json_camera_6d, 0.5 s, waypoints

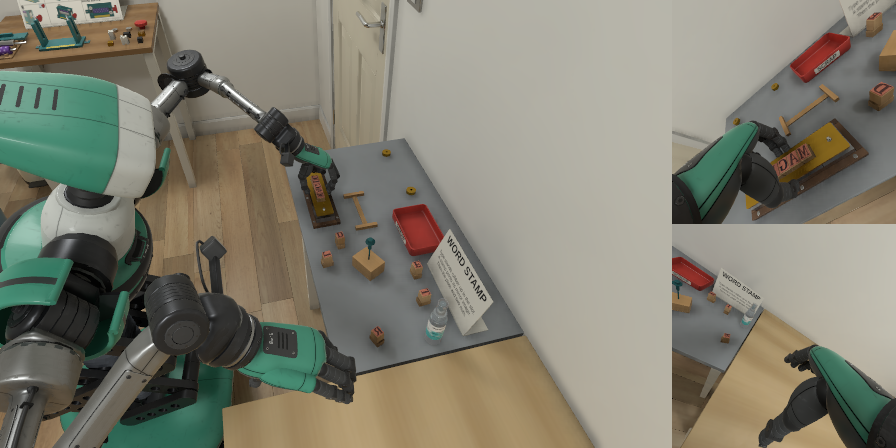R -47 200 557, 1 69 72, 99 -8 6, 96, tips 15 -12 123, 21 106 124, 4 106 125, -13 107 122, -28 104 102. L -46 -93 1103, -3 70 71, -97 15 -18, 39, tips 15 -19 124, 24 -73 125, 6 -73 125, -10 -43 56, -22 -42 51. Camera 765, -1 -69 -72
{"right": {"position": [-0.047, 0.200, 0.557], "rotation": [-0.100, -0.715, 0.691, 0.995, -0.080, 0.061], "gripper": 0.096, "thumb": [0.015, -0.012, 0.123], "index": [0.021, 0.106, 0.124], "middle": [0.004, 0.106, 0.125], "ring": [-0.013, 0.107, 0.122], "little": [-0.028, 0.104, 0.102]}, "left": {"position": [-0.046, -0.093, 1.103], "rotation": [0.235, 0.697, -0.677, -0.972, 0.150, -0.182], "gripper": 0.039, "thumb": [0.015, -0.019, 0.124], "index": [0.024, -0.073, 0.125], "middle": [0.006, -0.073, 0.125], "ring": [-0.010, -0.043, 0.056], "little": [-0.022, -0.042, 0.051]}}

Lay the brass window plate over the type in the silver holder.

{"right": {"position": [-0.047, 0.200, 0.556], "rotation": [-0.099, -0.716, 0.691, 0.995, -0.080, 0.060], "gripper": 0.096, "thumb": [0.015, -0.012, 0.123], "index": [0.021, 0.106, 0.124], "middle": [0.004, 0.106, 0.125], "ring": [-0.013, 0.107, 0.122], "little": [-0.028, 0.104, 0.102]}, "left": {"position": [-0.046, -0.091, 1.106], "rotation": [0.235, 0.697, -0.677, -0.972, 0.151, -0.182], "gripper": 0.024, "thumb": [0.016, -0.034, 0.121], "index": [0.023, -0.066, 0.124], "middle": [0.006, -0.066, 0.123], "ring": [-0.010, -0.043, 0.056], "little": [-0.021, -0.041, 0.051]}}
